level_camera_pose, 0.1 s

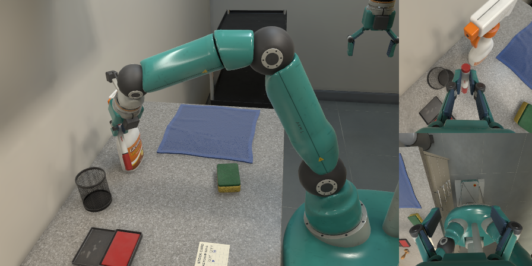R 474 428 968, 0 100 0, 98 0 -21, 96. L -243 518 777, -37 81 45, 85 10 52, 15. Camera 728, -3 57 82, 100 5 0
R618607492500600500598500479096 L439630444463581545585510552015

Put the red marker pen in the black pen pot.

L428626438457574552580505560001
